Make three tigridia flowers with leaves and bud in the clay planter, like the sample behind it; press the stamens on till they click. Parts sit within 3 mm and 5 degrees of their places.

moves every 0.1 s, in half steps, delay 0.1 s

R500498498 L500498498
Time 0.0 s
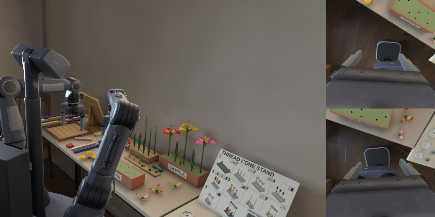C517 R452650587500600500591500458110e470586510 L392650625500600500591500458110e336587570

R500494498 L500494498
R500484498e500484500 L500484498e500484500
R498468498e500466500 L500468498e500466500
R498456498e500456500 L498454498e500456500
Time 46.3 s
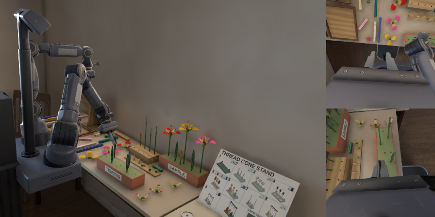C517 R444684657548575454431501428002e391579642 L390620712500600500568500427032e317559682

R498506496
R500508496
R500508498
R500508498
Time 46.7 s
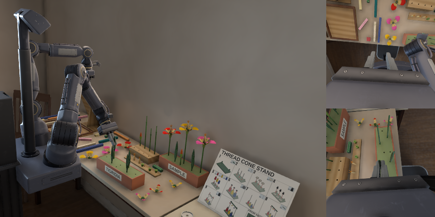C517 R444686657548575454430501428002e391580642 L390620712500600500568500427032e317559682

R500506498
hold
hold
hold
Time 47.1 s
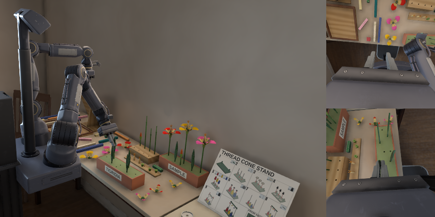C517 R444687657548575454430501428002e391581643 L390620712500600500568500427032e317559682

R500516498500500502500
R500532498
R502534498498500502500e512522522
R502528498498500502514e512518518
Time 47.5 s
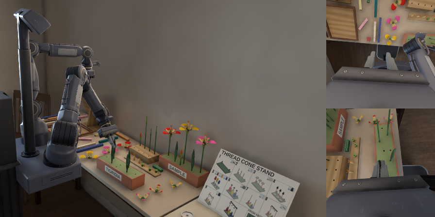C517 R444691657547575454430500428002e392583645 L390620712500600500568500427032e317559682

R500516498e506512510
hold
R500498496
L500498496
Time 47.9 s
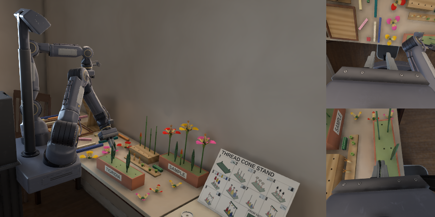C517 R444695657547575453430499428002e393586647 L390620712500600500568500427032e317559682

hold
hold
hold
R490484506
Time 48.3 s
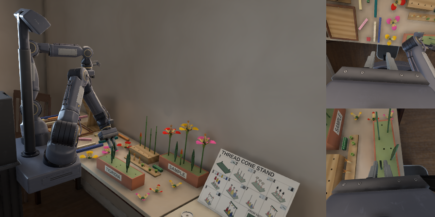C517 R444694657547575453430499428016e393585647 L390620712500600500568500427032e317559682

R482470516
R477456527502498500500
R479446534504494502508
R499438548506484508500
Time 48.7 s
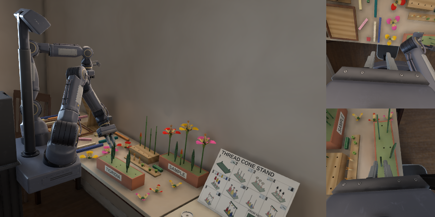C517 R441689660547575454431499428016e391583645 L390620712500600500568500427032e317559682

R525438557508476512500
R549444559510472512500
R565448557510470514500
R579456550510468516500
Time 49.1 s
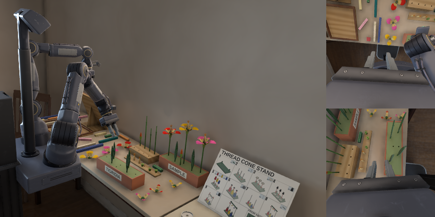C517 R445676673548581466443499418024e396576638 L390620712500600500568500427032e317559682

R587466542510470516500
R591476536508470516500
R595480534506468516500
R593484532506468516500
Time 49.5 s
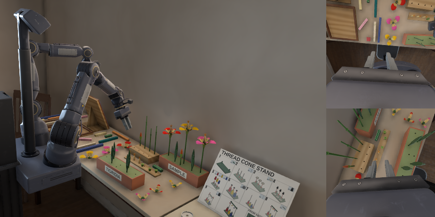C517 R464668683543589483464499407024e411574633 L390620712500600500568500427032e317559682

R593486530506470516500
R597486530504470518500
R589488528502470518500
R578492522502472514500
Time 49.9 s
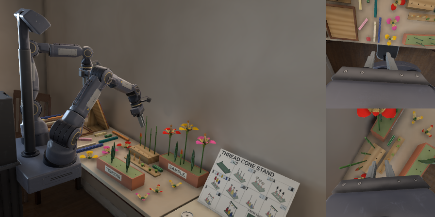C517 R485665690534594495486500401024e429579631 L390620712500600500568500427032e317559682

R564494519502478512500
R546494513502486508500
R528496507500492504500
R512498502
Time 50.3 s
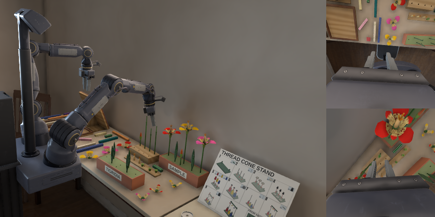C517 R500664695525597501503500400024e441589632 L390620712500600500568500427032e317559682

R502500498500498500500
hold
hold
hold
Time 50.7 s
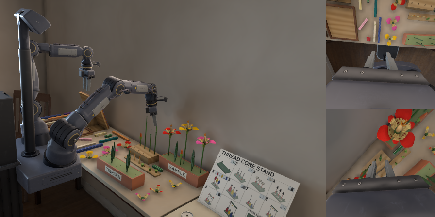C517 R502664695524597501505500400024e442591632 L390620712500600500568500427032e317559682

hold
hold
R498498498
hold
R496498498
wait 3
R502512498
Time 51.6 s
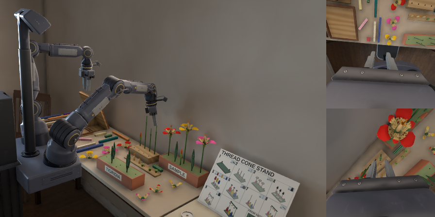C517 R501664695524597501505500400024e442591632 L390620712500600500568500427032e317559682

R506526500
R508536500
R510536498
R508530498
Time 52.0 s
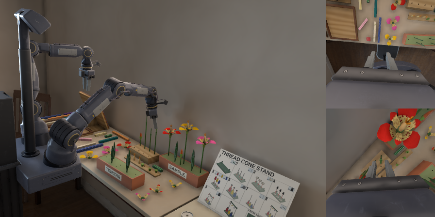C517 R503670696524597501505500400024e443593633 L390620712500600500568500427032e317559682

R504520498
R500510498502500498500
hold
hold
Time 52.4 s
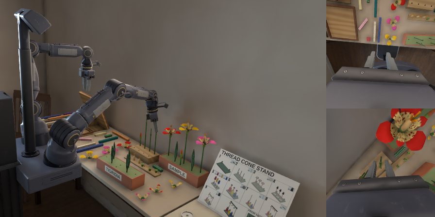C517 R504674695525597502505500400024e444595634 L390620712500600500568500427032e317559682

R500496500500500500476
hold
hold
hold
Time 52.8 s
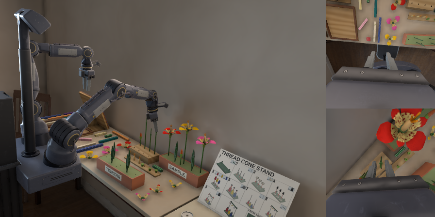C517 R504674696525597501505500400017e444595634 L390620712500600500568500427032e317559682

hold
hold
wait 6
R498480498
R498460498
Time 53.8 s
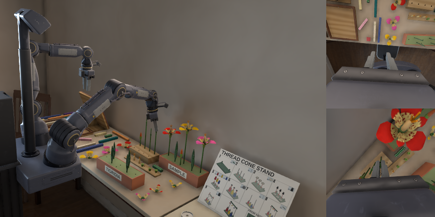C517 R504674696525597501505500400004e444595634 L390620712500600500568500427032e317559682

R498446498
R498442494500498500500
R494444480500494500500
R489450462500488500500
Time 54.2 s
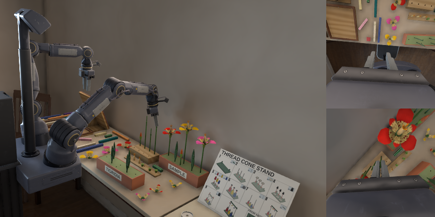C517 R504664695525597502505500400004e443592632 L390620712500600500568500427032e317559682

R481452438500482500500
R474452417500476500500
R472456407500474502500e488432402
R470462405500476502500
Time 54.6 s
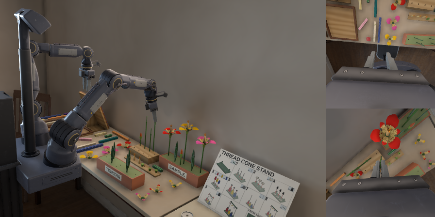C517 R500653683525597505518500402004e440578619 L390620712499600500568500427032e317559682

R470474407500478500500
R466484405498476500500
R466494401498476500500
R466502403500476500500
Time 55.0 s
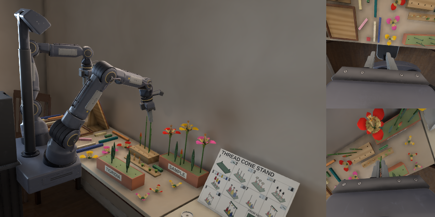C517 R493647663523597509536500407004e435567597 L390620712499600500568500427032e317559682

R464508403500476502500
R462510401500476502500
R462512405498476500500
R464512409498476500500
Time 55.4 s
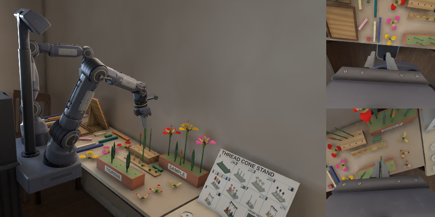C517 R486649641521597514553501415004e427561578 L390620712499600500568500427032e317559682

R468512417500480500500
R475510433500484500500
R483508454498488500500
R489504470498492500500
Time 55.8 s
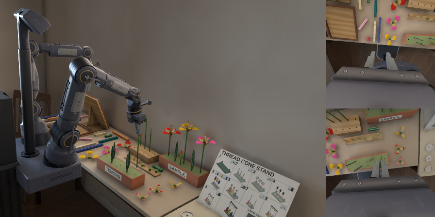C517 R479652624519597517566500424004e418560565 L390620711499600500568500427032e317559682

R492502484
hold
hold
hold
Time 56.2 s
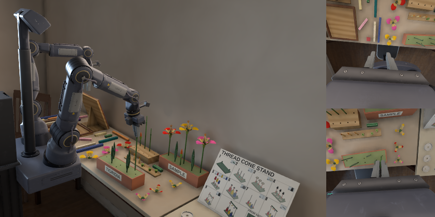C517 R477653620518597517568500427004e416560563 L390620712499600500568500427032e318559682

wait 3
R502506496
R504514494
R504516492
R502514494
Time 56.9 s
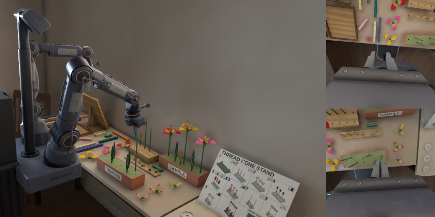C517 R478654619518597517568500427004e416560563 L390620712499600500568500427032e317559682

R500510496
R500508498
R498508498
R498508498
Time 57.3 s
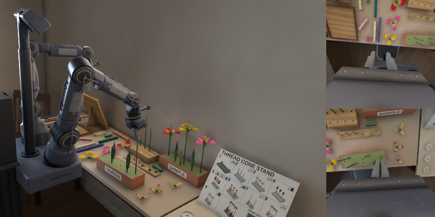C517 R479657619518597517568500427004e417560564 L390620712499600500568500427032e317559682

R498506498
R498504498
R498502500
hold
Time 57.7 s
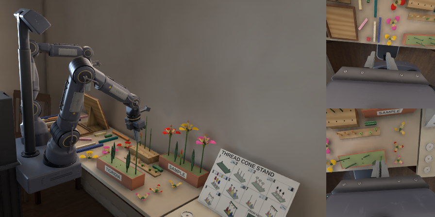C517 R479659618518597517568500427004e418560565 L390620712499600500568500427032e317559682

hold
hold
R498516498
R500532498
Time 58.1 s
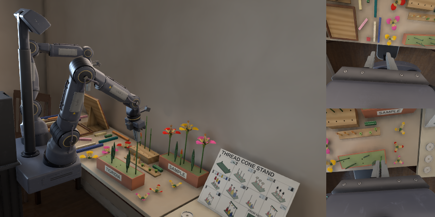C517 R479660619518597517568500427004e419560566 L390620711500600500568500427032e317559682

R500534498500500502500
R500526500500500502513
R498514498
hold
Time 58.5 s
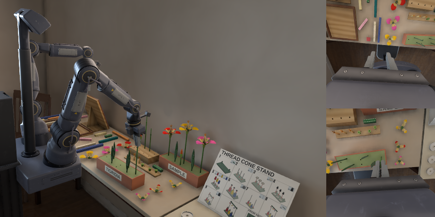C517 R479666619517597516568500427004e422561568 L390620712499600500568500427032e317559682

hold
hold
hold
hold
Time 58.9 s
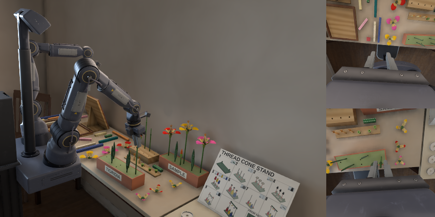C517 R479666618517597517568500427017e422561568 L390620712499600500568500427032e317559682

hold
R496480496
R492462494
R490448494
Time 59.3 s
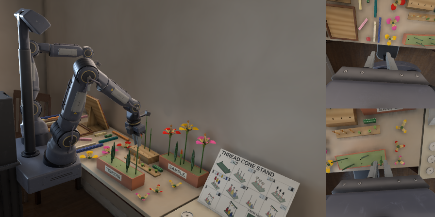C517 R479663618517597517568500427017e421560568 L390620712499600500568500427032e317559682

R488440498500500500507
R491436524
R491438554
R496448578
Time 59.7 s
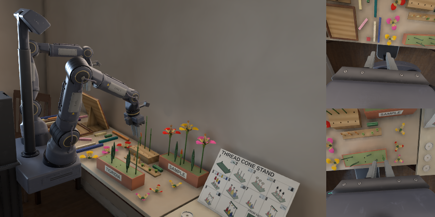C517 R477651621517597517568501427024e415560563 L390620711499600500568500427032e317559682

R498462590
R502476598502500498500
R504490602
R506502602504500498500
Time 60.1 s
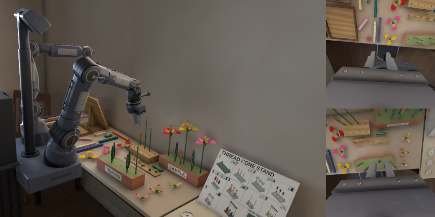C517 R477643645518597517568500427024e424561574 L390620712499600500568500427032e318559682

R508508602
R510514604504500496500
R510518604
R510518600504500496500
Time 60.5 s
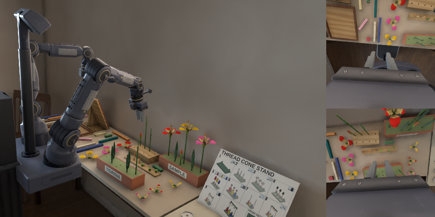C517 R479646665519596518568500427024e430563587 L390620712500600500568500427032e317559682

R510518600
R510518598502500496500
R510516600504500496500
R512516600
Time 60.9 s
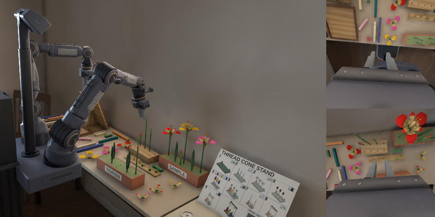C517 R482650687521596520568500427024e436570606 L390620712500600500568500427032e317559682

R512516596502500498500
R510514584502500498500
R505512568
R503508546
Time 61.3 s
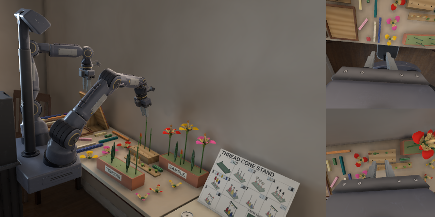C517 R485654707522595521568500427024e439581624 L390620712500600500568500427032e317559682

R501504528
R500500514
hold
hold
